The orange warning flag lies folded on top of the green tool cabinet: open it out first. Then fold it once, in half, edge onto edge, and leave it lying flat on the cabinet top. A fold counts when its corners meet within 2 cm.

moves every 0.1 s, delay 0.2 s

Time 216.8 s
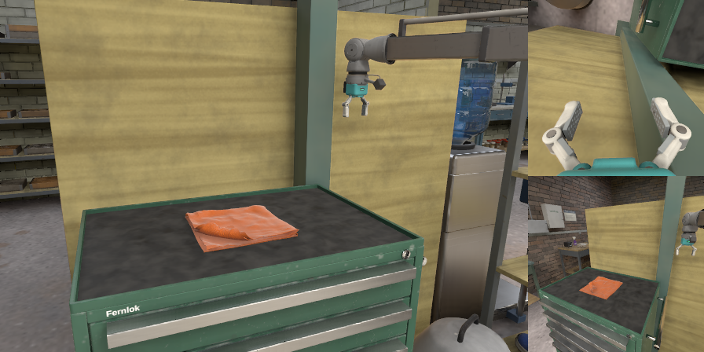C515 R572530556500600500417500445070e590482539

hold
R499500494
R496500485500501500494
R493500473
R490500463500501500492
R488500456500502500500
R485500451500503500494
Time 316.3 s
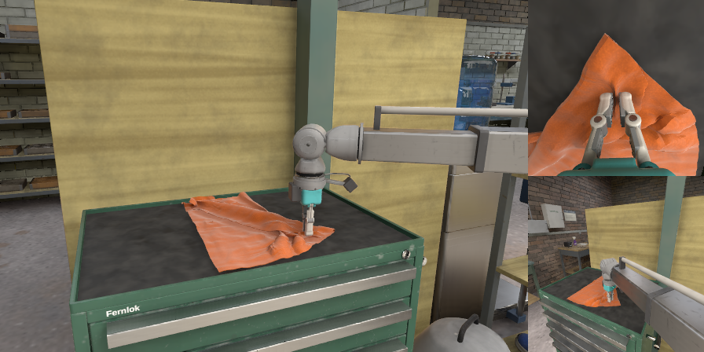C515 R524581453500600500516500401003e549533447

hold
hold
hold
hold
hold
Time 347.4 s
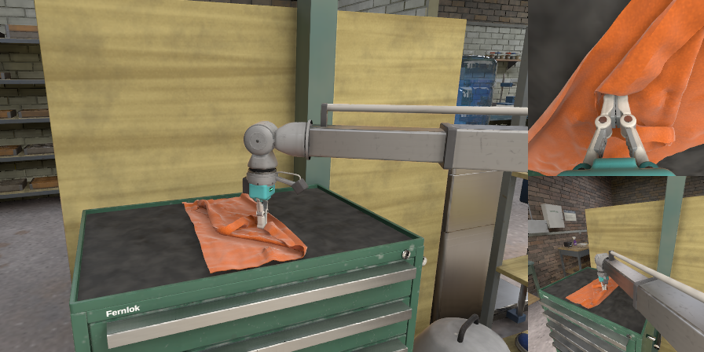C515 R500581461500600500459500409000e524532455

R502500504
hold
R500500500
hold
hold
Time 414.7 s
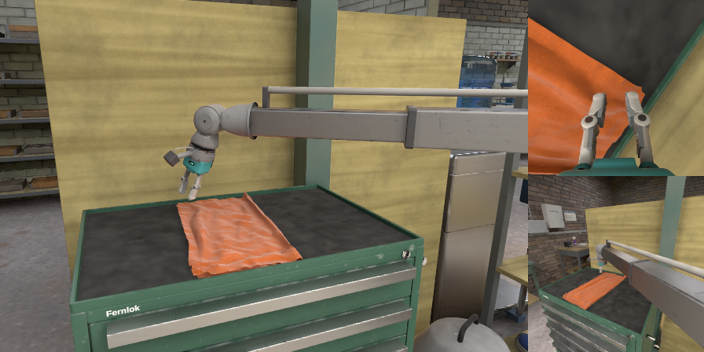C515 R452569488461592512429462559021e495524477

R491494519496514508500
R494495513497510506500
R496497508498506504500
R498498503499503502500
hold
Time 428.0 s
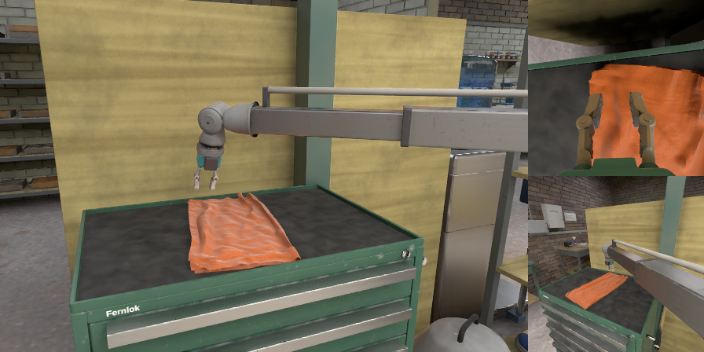C515 R461571504480595526595513529029e495524484

hold
hold
R500502500
R500509500e501509500
R500517500e501517500
R500521500e501521500
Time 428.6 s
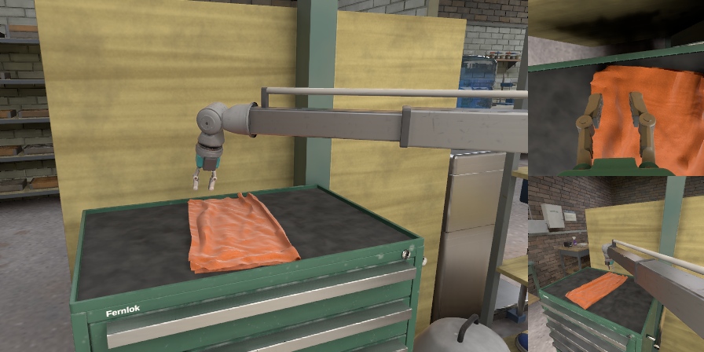C515 R460571504480595526595513528029e494525484

R500520500e501520500
R501513500e501514500
hold
hold
hold
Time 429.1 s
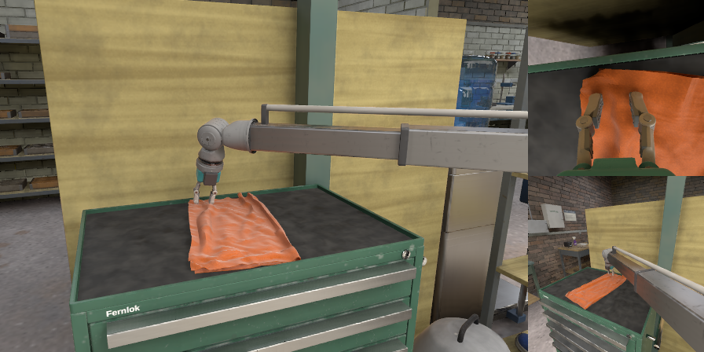C515 R460581504480594526595513528029e494534484

hold
R501499500
R503500500500500500472
R504500501
R504500501
hold
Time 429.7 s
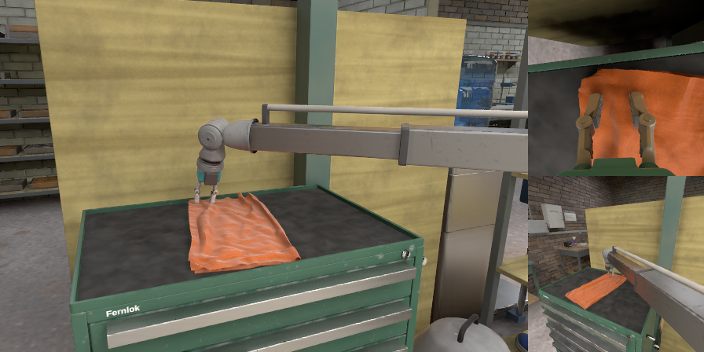C515 R461580504480595526595513528029e495534484

hold
hold
hold
hold
hold
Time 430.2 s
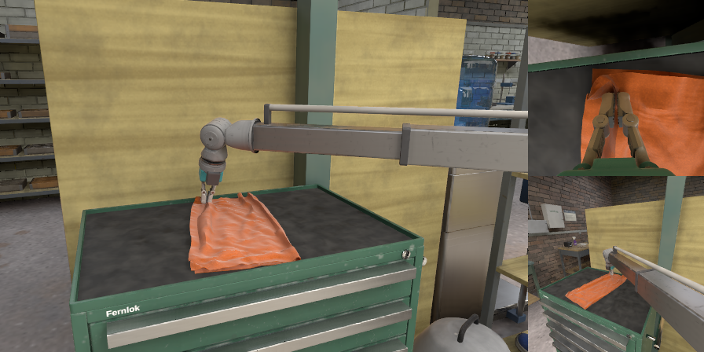C515 R462580505480595526595513528002e496534484

R500498500
R500497500
hold
R501499500
hold
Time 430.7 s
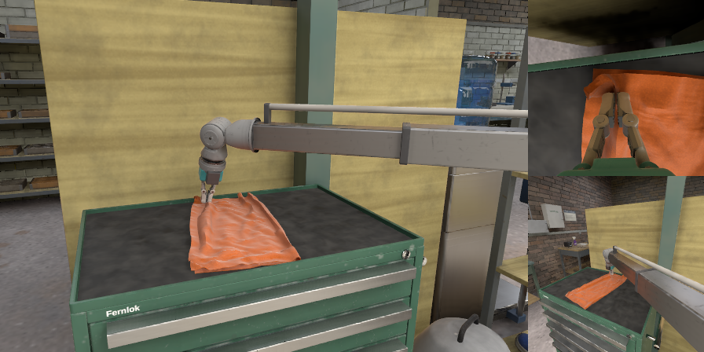C515 R462580505480595526595513528002e496534484

hold
hold
R502499502
R504499503
R504500502
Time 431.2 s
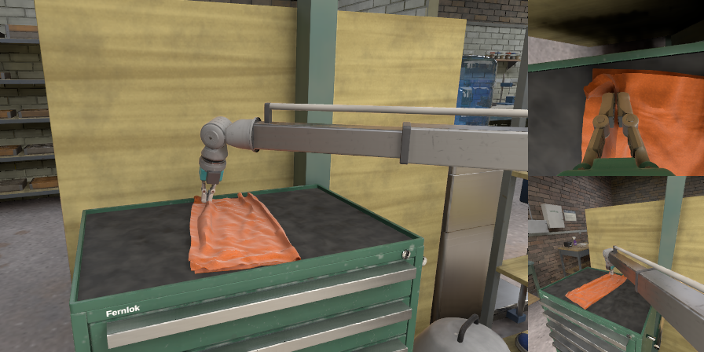C515 R462580505480594526595513528002e496533484

hold
hold
R500499500
R500499500500500500516
hold
hold
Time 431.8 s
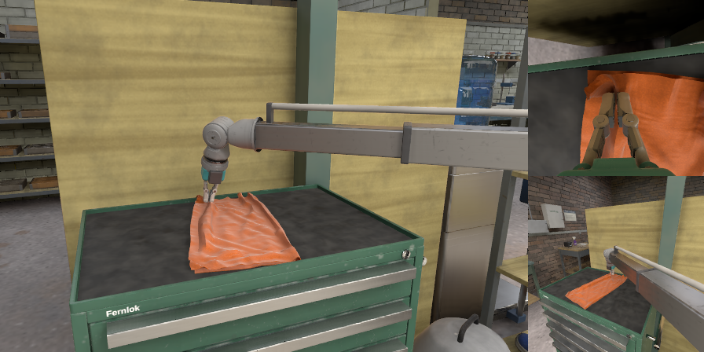C515 R463580505480595526595513528002e497534485

hold
hold
hold
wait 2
R500497500
R500490500e500491500
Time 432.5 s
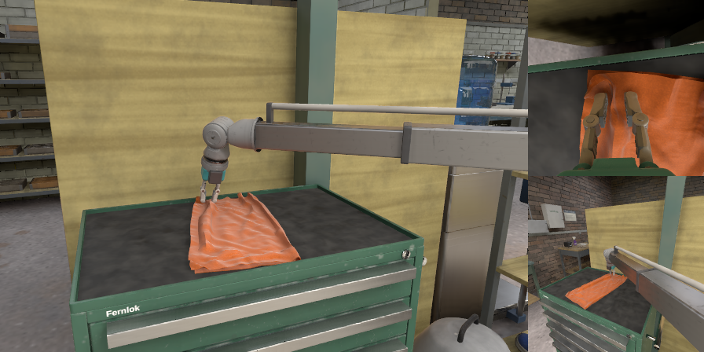C515 R463580505480595526595513528018e497534485

R500483500e500483500
R501480500e500481500
R500484500e501484500
R500492500e500492500
hold
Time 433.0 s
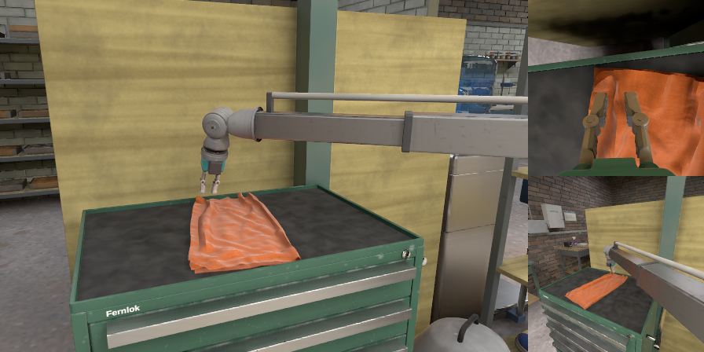C515 R463572505480595526595513528018e497526485

hold
hold
hold
R496498496501500502494
R492496491503500504489
R490495487505500506500
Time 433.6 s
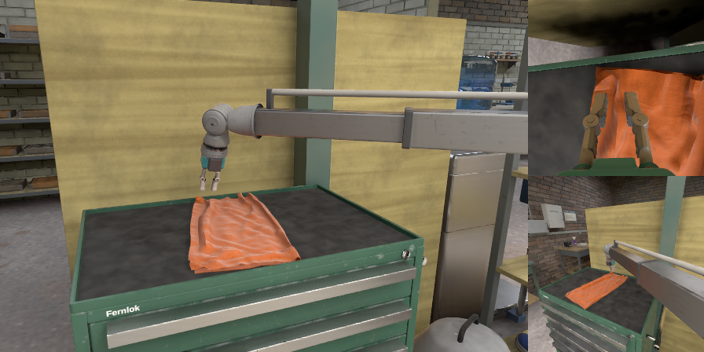C515 R463572505478594526595514529017e497526484

R488494486506500506489
R490495489505500505500
R494496494503500503500
R498498497
R499499499500500501500
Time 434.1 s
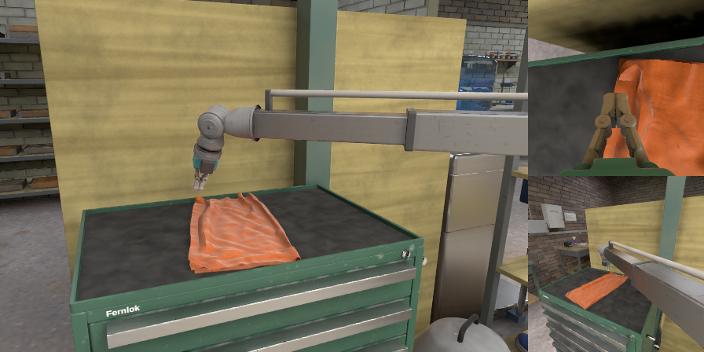C515 R457569499470589534593520530000e496526475

hold
hold
hold
R500505500e500505500
R500513500e500513500
R500520500e499519500
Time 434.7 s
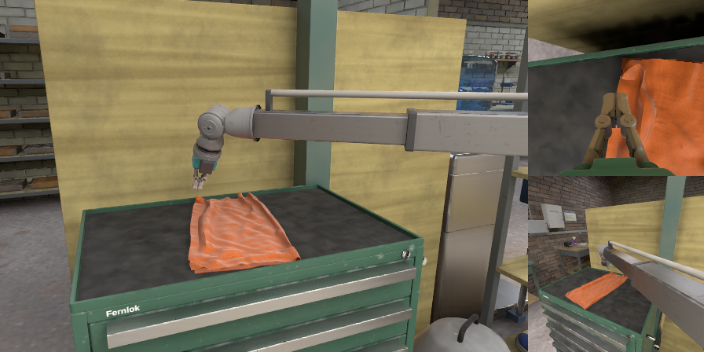C515 R457569499470589534593520530000e496526475

R500522500e500521500
R500519500e500519500
R500512500e500512500
hold
hold
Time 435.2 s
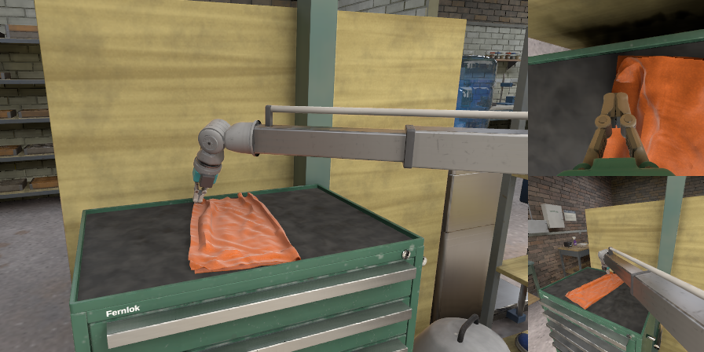C515 R457579499470589534593520530000e496536475

hold
hold
R499499505
R497499510
R496500512
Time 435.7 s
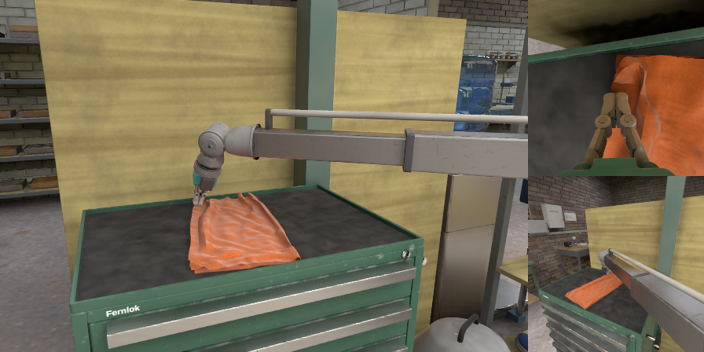C515 R457580500470589534593520530000e496536476

R497500512
R497499511
R497499509
hold
R500499501
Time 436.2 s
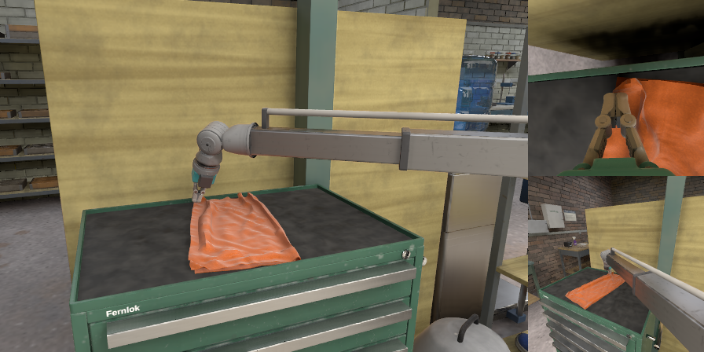C515 R455580506470589534593520530000e494536481

hold
hold
R500499503501500500500
R500498506501500501500
hold
R500499501
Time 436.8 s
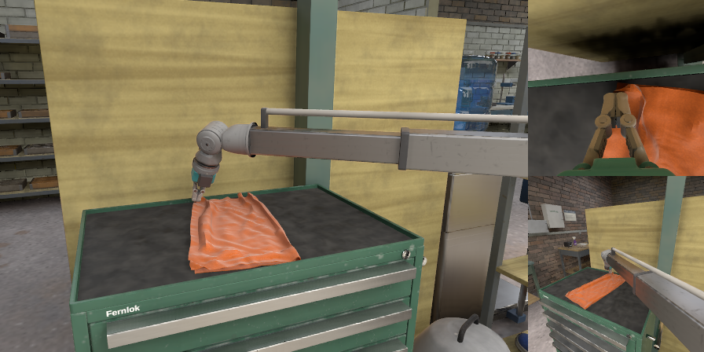C515 R455579508469588535593521530000e494536483

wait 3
R500501500
R500503500
R500503500
hold
hold
